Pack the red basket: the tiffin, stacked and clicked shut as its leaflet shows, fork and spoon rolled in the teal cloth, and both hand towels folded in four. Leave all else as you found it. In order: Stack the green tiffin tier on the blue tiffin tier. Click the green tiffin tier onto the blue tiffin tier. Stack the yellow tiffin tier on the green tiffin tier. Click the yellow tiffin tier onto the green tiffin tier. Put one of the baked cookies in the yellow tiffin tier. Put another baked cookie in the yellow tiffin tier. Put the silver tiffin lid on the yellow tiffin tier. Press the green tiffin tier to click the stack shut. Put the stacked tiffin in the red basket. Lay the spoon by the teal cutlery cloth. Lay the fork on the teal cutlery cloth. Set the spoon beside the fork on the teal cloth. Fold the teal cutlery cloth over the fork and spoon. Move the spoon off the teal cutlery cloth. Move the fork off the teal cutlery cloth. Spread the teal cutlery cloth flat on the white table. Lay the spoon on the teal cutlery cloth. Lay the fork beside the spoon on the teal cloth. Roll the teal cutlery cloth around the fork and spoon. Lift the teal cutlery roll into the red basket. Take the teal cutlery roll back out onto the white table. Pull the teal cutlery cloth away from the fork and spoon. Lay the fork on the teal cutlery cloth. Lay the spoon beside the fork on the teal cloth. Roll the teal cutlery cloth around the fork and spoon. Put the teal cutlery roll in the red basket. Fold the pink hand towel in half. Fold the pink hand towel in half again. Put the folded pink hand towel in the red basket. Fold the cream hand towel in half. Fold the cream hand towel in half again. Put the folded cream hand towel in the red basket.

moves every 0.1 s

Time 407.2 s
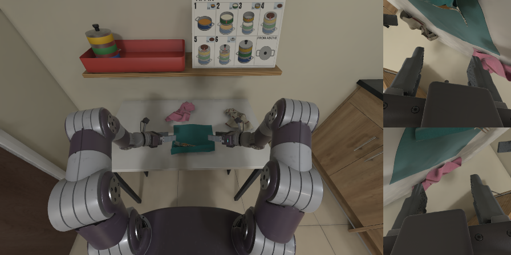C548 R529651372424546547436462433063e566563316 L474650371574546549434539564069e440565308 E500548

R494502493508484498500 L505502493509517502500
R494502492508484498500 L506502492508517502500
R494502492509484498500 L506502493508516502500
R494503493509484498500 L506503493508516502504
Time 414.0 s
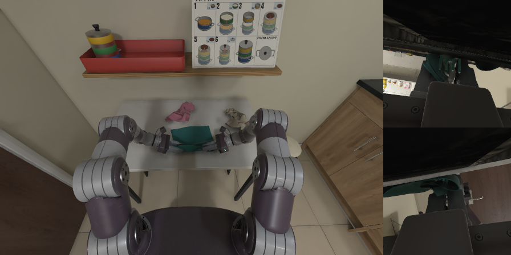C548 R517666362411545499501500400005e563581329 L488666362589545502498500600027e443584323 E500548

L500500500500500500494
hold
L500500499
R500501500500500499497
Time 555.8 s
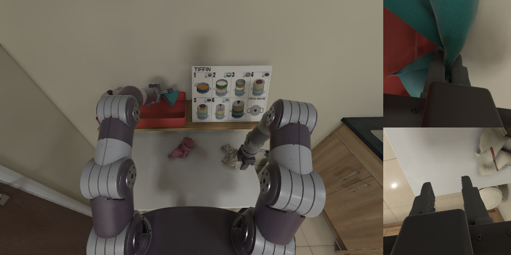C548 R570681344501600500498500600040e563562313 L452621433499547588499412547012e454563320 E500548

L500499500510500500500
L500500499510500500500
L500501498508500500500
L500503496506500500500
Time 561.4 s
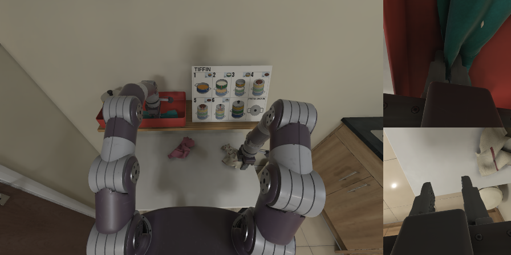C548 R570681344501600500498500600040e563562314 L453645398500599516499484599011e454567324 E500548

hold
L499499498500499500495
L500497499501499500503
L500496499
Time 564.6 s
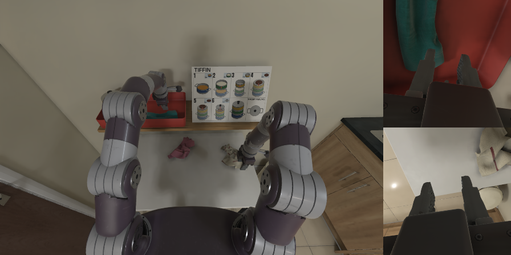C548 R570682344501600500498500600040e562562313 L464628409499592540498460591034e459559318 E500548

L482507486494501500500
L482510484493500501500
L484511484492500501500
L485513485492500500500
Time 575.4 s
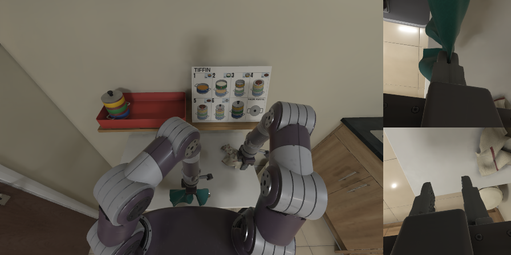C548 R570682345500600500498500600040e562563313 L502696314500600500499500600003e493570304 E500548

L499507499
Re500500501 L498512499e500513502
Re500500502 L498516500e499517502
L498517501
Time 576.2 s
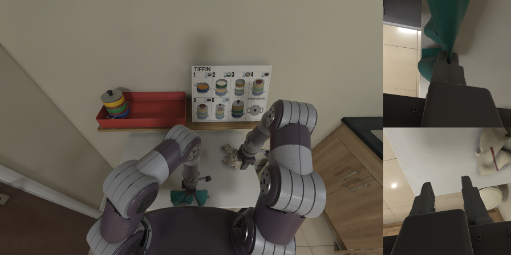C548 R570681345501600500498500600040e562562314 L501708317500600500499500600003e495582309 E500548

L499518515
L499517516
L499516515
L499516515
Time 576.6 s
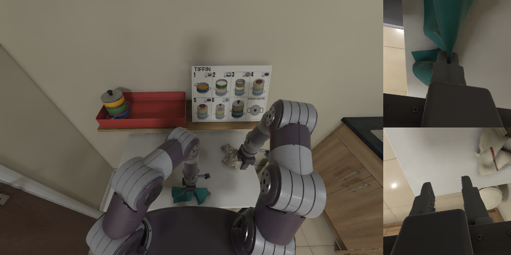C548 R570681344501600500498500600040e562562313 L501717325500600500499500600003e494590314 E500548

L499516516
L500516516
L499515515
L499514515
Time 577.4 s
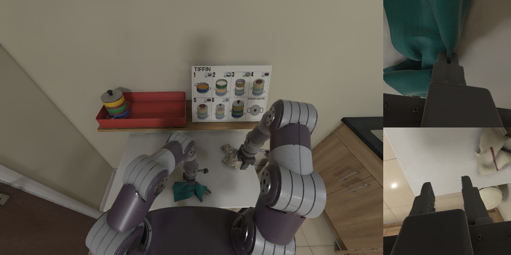C548 R570681344501600500498500600040e562562313 L501729338500600500499500600003e491605321 E500548

L499507509
L499504506
L500502503500500500519
L500501501
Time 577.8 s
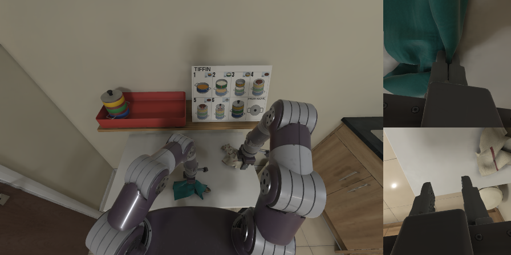C548 R570681344501600500498500600040e562562313 L501731340500600500499500600020e491608322 E500548

hold
hold
Re500500502 L499499499e495503493
hold
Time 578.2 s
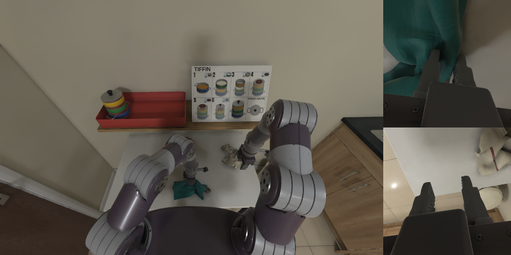C548 R570681344501600500498500600040e562562313 L501731341500600500499500600022e490608321 E500548

hold
hold
hold
R497500498 L499495500
R493502496 L499491501500500500503
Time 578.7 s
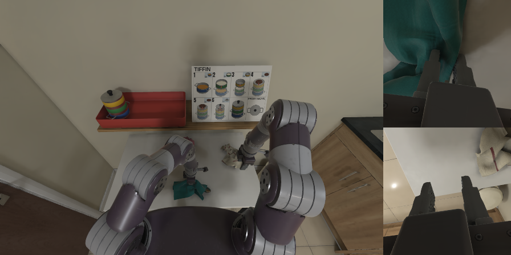C548 R569681344501600500498500600040e562562314 L501730341500600500499500600025e489608320 E500548

R489505494 L498486502
R485507493 L497483502
R482509492 L496482501
R479512491500500501500 L493482499500500499507
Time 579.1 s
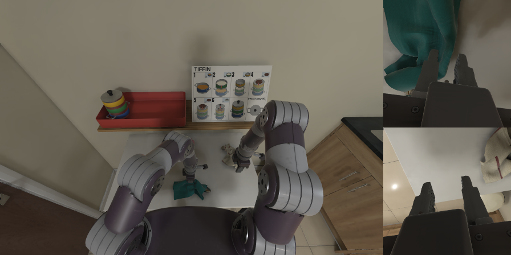C548 R564684342501600500498500600040e559563315 L500724342500600500499500600025e488602320 E500548

R475517489 L487482497
R472520489 L480481494500500500504
R470523489 L475481492
R469524490 L472482490500500500504
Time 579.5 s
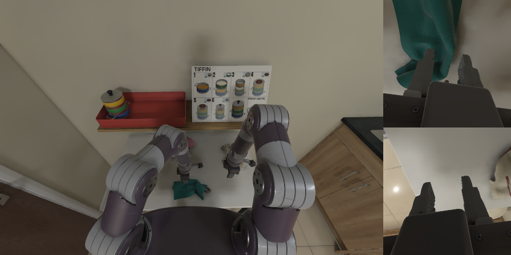C548 R552695337500600499498501600040e553569319 L491716339501600501499499600041e483594320 E500548

R471524490 L473484489
R474523491 L476487488
R478521493 L482489489
R482519495 L486491489
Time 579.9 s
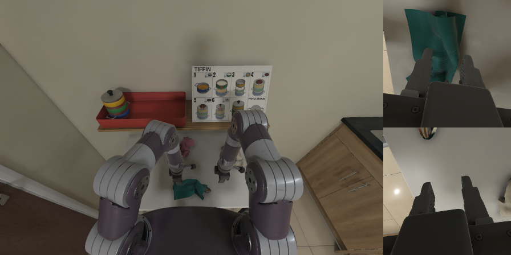C548 R542704334500600499498501600040e544577323 L483711335501600501499499600040e477587319 E500548

R488514497 L491493491
R492510498 L494496492
R496504498 L497498495
hold
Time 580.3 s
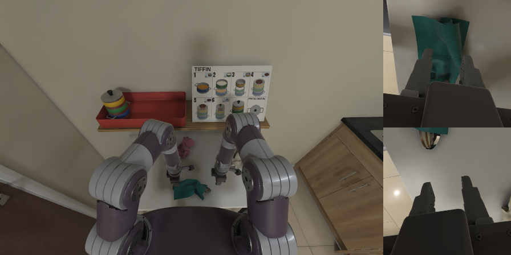C548 R539708333500600500498500600040e541582324 L480709332501600500499500600040e475585318 E500548

hold
hold
L500499499
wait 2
L501499500
hold
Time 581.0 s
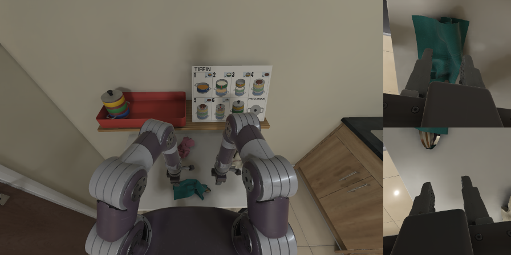C548 R539708333500600500498500600040e541582324 L481709333501600500499500600040e475584318 E500548

hold
hold
R501499499500504500500 L499501496500504500500
R502499499500508500500 L499504494500508500497
R504498499501512500500 L500506491500513500500
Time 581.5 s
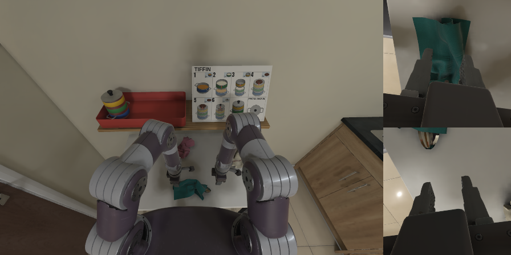C548 R540708333500600500504500600040e541582324 L481710332500600500504500600037e476585318 E500548

R505498499501515500500 L500508489500516500500
R506498498500516500500 L500509488499518500500
R506498498500516500500 L500509488500519500496
R505497498500516500500e503499501 L500508489500519500500e501509494
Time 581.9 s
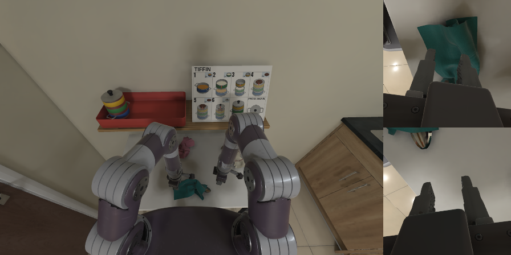C548 R542707333500600500526500597040e543581324 L481714327500600500529500596033e477588318 E500548

R505497498500517500500e502499502 L499509489500519500500e500509493
R505498498500517500500e502499503 L499508491500518500500e502509498
R506498499500517500500e502500503 L500508491500518500500e502508499
R506498498500518500500e503500503 L500509491500518500500e501509496
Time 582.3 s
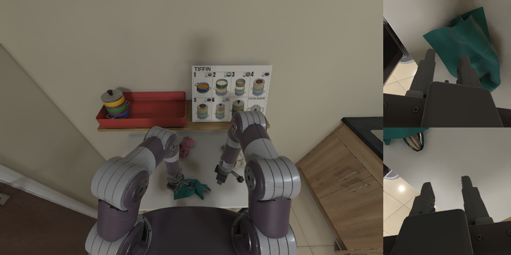C548 R544706333500600500549500587040e545580325 L481717324500600500554500584033e478592316 E500548

R506497498500518500500 L500509491500518500497
R505496498500518500500 L500507491500519500500
R505496498500518500500 L500507491500519500500
R505496497500518500500 L501508492500518500500
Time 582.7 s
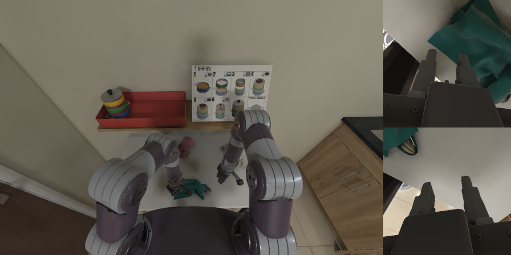C548 R547704333500600500570500571040e547578324 L481721320500600500575501566030e477595312 E500548

R505497498500519500500 L501508492500518499500
R505497498500519500500 L500508493500519499500
R505497499501518500500 L500508493500519500500
R505496498501518500500 L501509494500518500500
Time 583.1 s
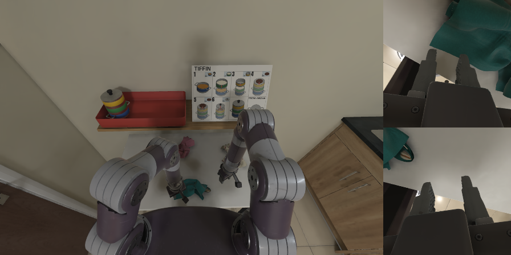C548 R549703332500600500587500549040e549577323 L481725318500600499590500544030e478599310 E500548

R504496498500518500500 L501509495500518500500
R504497498500518500500 L500509497500515500500
R504498499500519500500 L499510498500511499500
R503497499500519500500 L499511499500506499500
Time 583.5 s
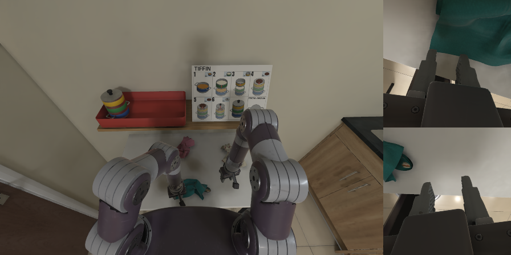C548 R551702332500600501597500524040e551576323 L482729317500600499597500523030e478603309 E500548

R502497499500518500500 L499511499
R502498499500514500500 L500509499
R502499498500510500500 L500507499
R501499498500506500500 L500503500501500500500
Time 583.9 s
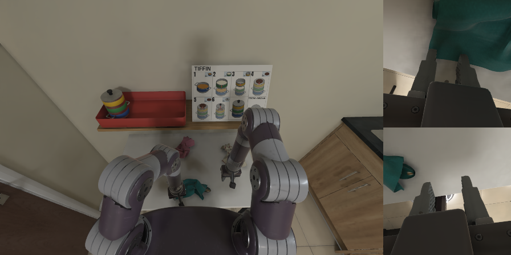C548 R552702332500600500600500505040e552575323 L482733317500600499598500521030e478607310 E500548

hold
R499499499
hold
L500500499
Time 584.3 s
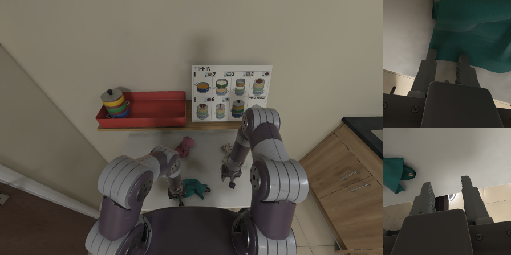C548 R552702332500600500600500501040e552575323 L482734317500600500598500521030e478608309 E500548

L500501499
L499501499
L499501499
L499502499
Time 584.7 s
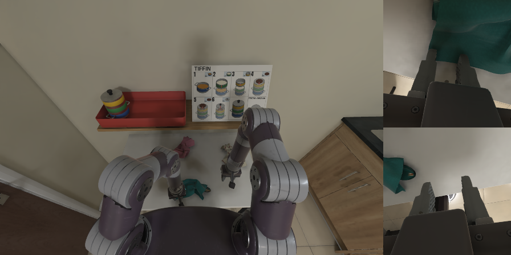C548 R552702332500600500600500501040e552575323 L482734317500600500598500521030e478608309 E500548

L500502499
L500501499500500500490
hold
L499501499
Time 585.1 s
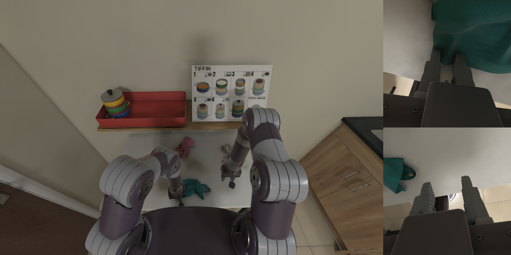C548 R552702332500600500600500501040e552575323 L482735317500600500598500521020e478609309 E500548

hold
L499501499500500500492
hold
L500501499500500500494
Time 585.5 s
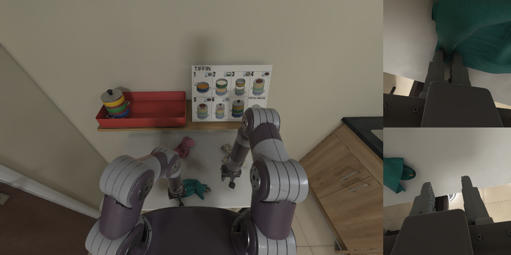C548 R552702332500600500600500501040e552575323 L482735317500600500598500521013e478609309 E500548

L500502499500500500494
L500501499500500500495
hold
hold
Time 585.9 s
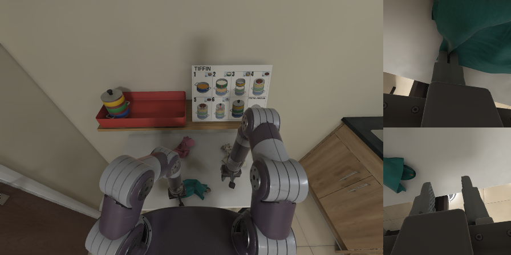C548 R552702332500600500600500501040e552575323 L482735317500600500598500521002e478609309 E500548

hold
L499502499
hold
L499501499
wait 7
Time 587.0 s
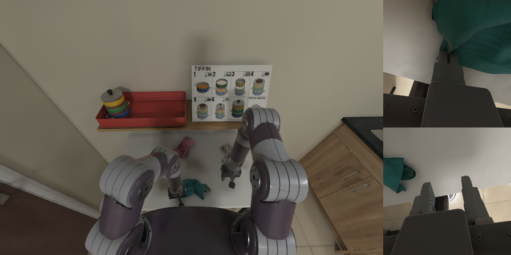C548 R552702332500600500600500501040e552575323 L482735317500600500598500521002e478609309 E500548

hold
hold
hold
hold
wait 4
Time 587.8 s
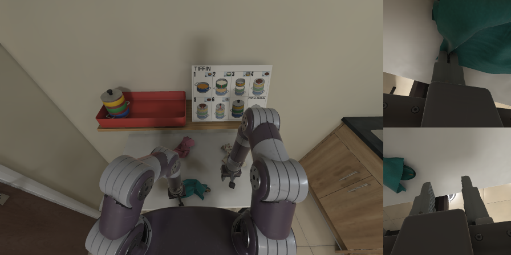C548 R552702332500600500600500501040e552575323 L482735317500600500598500521002e478609309 E500548

hold
hold
hold
hold
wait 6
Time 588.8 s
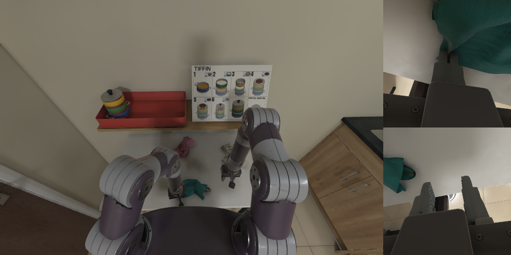C548 R552702332500600500600500501040e552575323 L482735317500600500598500521002e478609309 E500548

hold
hold
hold
hold
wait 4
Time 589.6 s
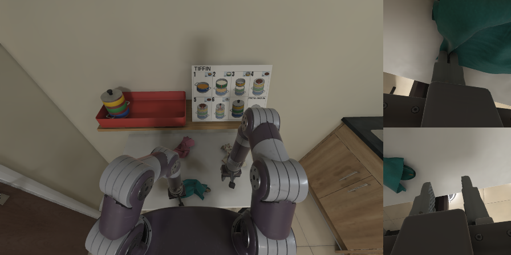C548 R552702332500600500600500501040e552575323 L482735317500600500598500521002e478609309 E500548

hold
hold
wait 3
L498496500
L496493501500501500500
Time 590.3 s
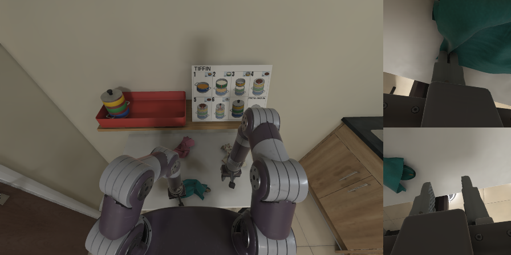C548 R552702332500600500600500501040e552575323 L481734317500600500598500521002e477609309 E500548

L493487502500502500500
L492484502500503500500
L492481504
L492481505500502500500
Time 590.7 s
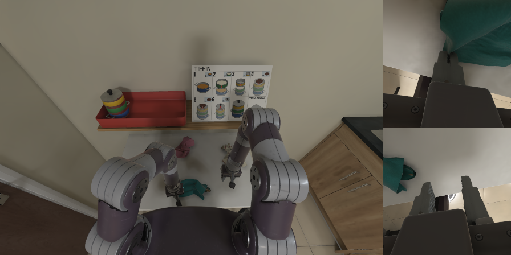C548 R552702332500600500600500501040e552575323 L479729318500600500598500518002e475602310 E500548

L493482505500503500500
L494483506500503501500
L495483508500502501500
L495483508500502500500
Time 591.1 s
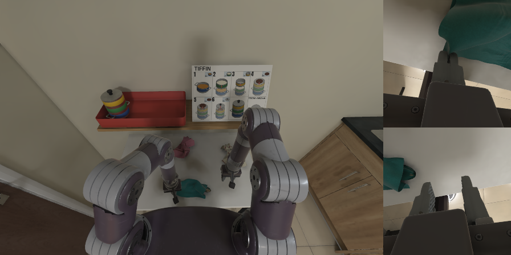C548 R552702332500600500600500501040e552575323 L476722320500600500599500515002e473595312 E500548

L495484509500502500500
L496484511500502500500
L496484512500502500500
L496484513500503500500
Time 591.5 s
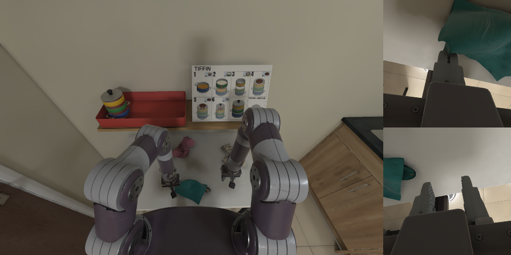C548 R552702332500600500600500501040e552575323 L474714326500600500599500512002e471588317 E500548

L496485514
L497486515500502500500
L497486515500502500500
L497487515500503501500
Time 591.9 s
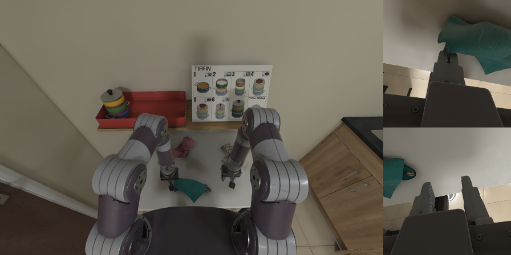C548 R552702332500600500600500501040e552575323 L472708332500600500600500508002e470582324 E500548

L497488516501502501500
L497489516502502500500
L497490517503502500500
L497490518503502500500
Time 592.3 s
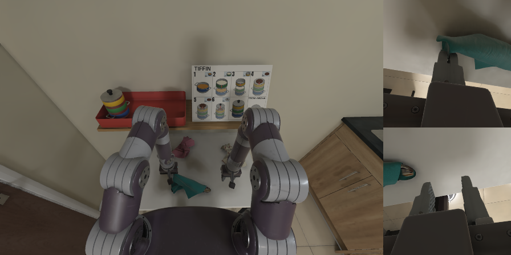C548 R552702332500600500600500501040e552575323 L471704338500600502600500505002e469578327 E500548

L497490519503501500500
L497491519503501500500
L497492520503502500500
L497493520503502500500
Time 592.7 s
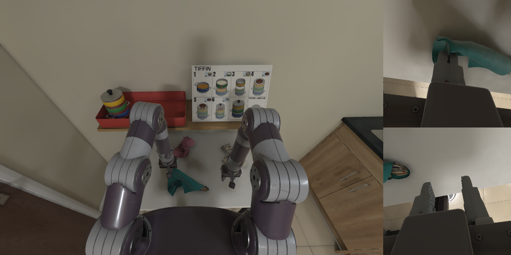C548 R552702332500600500600500501040e552575323 L470700347500600506600500503002e467575328 E500548

L498494516502502500500
L499495512502501500500
L499497507
hold
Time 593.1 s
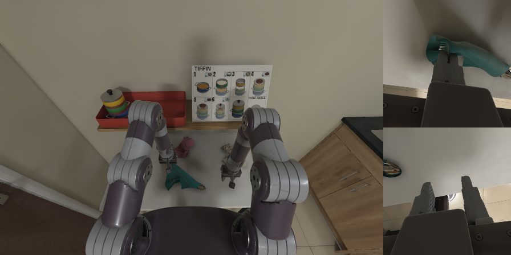C548 R552702332500600500600500501040e552575323 L469698352499600509600500502002e466575329 E500548

hold
hold
hold
R497501499501496500500
